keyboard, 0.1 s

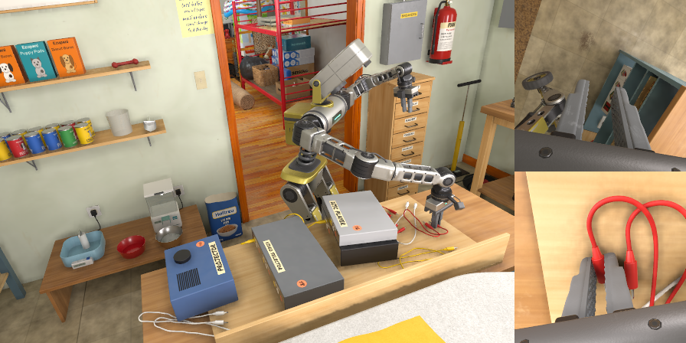R 614 875 1093, 0 100 0, -84 0 -54, 11. L 717 625 1721, 17 98 -4, 51 -12 -85, 24. Base. Camera 897, -5 47 88, 99 10 0

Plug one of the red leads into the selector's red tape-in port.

R> r12 x11
